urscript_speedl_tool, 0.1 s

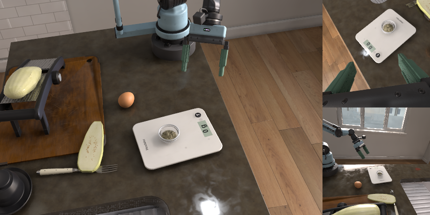R 79 690 822, -16 79 -59, -97 0 26, 94. Camera 839, -4 71 70, 100 5 0

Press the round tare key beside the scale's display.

halt
